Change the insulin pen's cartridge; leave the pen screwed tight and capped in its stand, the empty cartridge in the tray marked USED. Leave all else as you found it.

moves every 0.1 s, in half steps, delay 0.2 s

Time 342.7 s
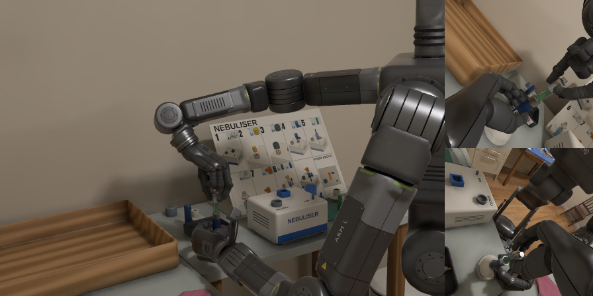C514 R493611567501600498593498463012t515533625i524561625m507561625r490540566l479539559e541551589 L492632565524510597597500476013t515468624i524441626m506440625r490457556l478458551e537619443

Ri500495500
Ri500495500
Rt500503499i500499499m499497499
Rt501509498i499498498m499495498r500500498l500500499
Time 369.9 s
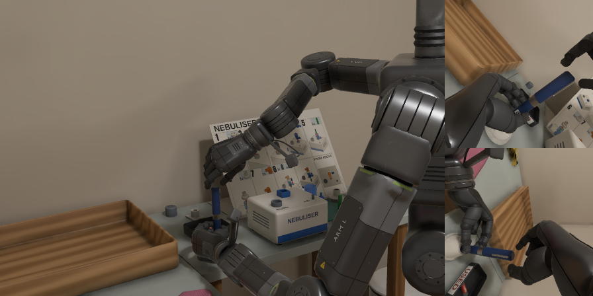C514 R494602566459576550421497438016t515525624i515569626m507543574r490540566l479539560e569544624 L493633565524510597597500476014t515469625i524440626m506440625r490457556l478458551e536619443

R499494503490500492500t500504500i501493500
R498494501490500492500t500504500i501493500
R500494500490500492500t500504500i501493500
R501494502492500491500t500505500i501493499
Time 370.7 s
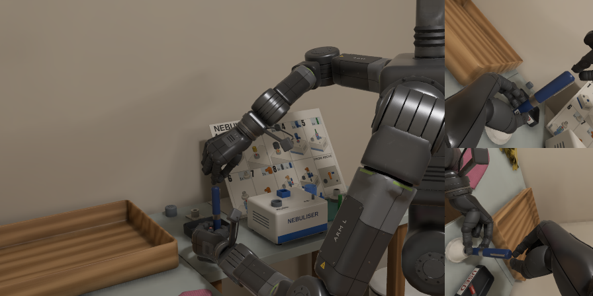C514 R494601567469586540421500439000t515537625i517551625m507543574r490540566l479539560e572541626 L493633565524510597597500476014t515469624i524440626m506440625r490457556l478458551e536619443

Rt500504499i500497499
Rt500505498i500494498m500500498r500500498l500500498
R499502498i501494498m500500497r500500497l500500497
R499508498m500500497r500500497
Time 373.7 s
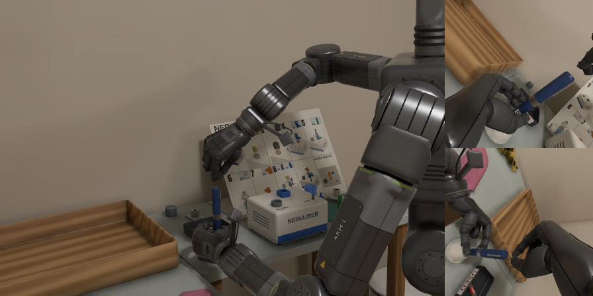C514 R495598566469587539421500439000t515538624i517552625m507544568r490541561l479540555e572539626 L493633565524510596597500476017t515470625i524439626m506438626r490457556l478458551e536618443

R528430466i499511499m500500502r500500502 Lt500508500i500490500m500490500r500501502
R525432468t500497499r500499501l500500502 L501496497t500506500r500500505l501502505
R519448474r500499501 L499494491r500501504l501501503
R513466483r500499501l500499501 L496492482r500501507l501501506
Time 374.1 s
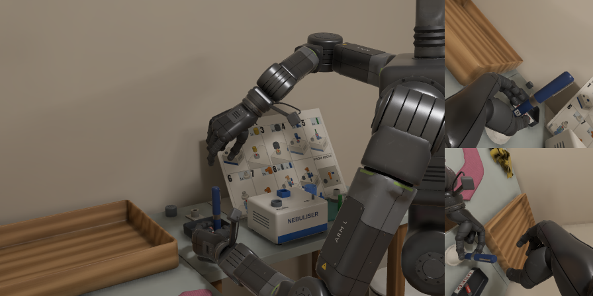C514 R499584561469587539421499438029t515516624i515577626m506543574r490542565l478540557e572530624 L493633565524510596597500476029t515476625i524432626m507432626r490458557l478459551e537619443

R509484492t500500501i500499500 L493484466496498500500e518500475
L490474454492496503500r500501504l500501504e550514478
R502498499t500501501l501500501 L490462445483492503500r500500502e592532497
L491456440477490505500r500500501e603538514
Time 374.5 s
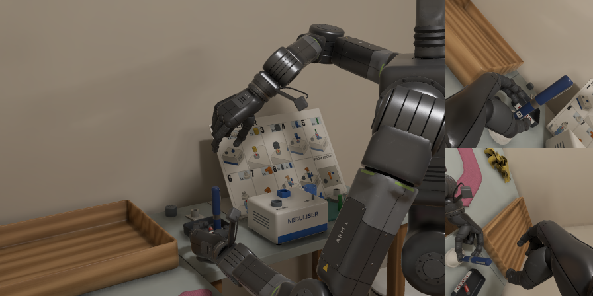C514 R502577557469587539421500438030t515516624i515578626m506543574r490540566l478539559e571525623 L491631561523512596597500477037t515479625i524428626m507427626r490459565l479461558e541620439

L489462444475486506500l501500500e580526519
L490470457479488504500
L492480476488492503500
L496490490
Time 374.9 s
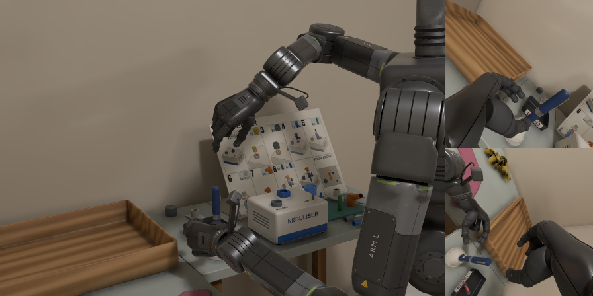C514 R502577557469587539421500438029t515517625i515577626m506543574r490540566l479539560e571525623 L489624549516527595599500484037t515479625i524427626m507427626r490460566l479461560e557625442

L499498498500500500500
hold
hold
hold
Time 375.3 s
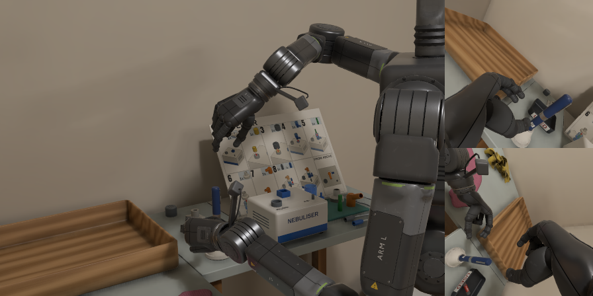C514 R502577557469587539421500438029t515517625i515577626m506543574r490540566l479539560e571525623 L488622547513531594599500486037t515479625i524427626m507427626r490460566l479461559e558626442

hold
hold
hold
L502498499
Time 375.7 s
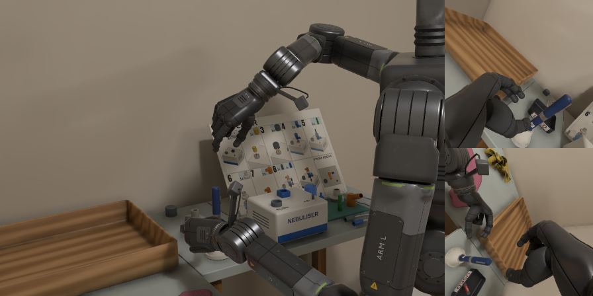C514 R502577557469587539421500438029t515517625i515577626m506543574r490540566l479539560e571525623 L488622547513531594599500486037t515479625i524427626m507427626r490460566l479461559e558626442

hold
hold
hold
hold
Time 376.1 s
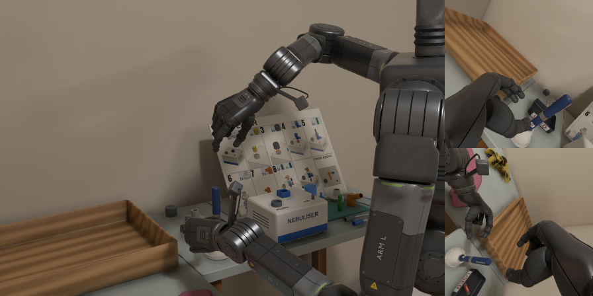C514 R502577557469587539421500438029t515517625i515577626m506543574r490540566l479539560e571525623 L488622547513531594599500486037t515479625i524427626m507427626r490460566l479461559e558626442

done
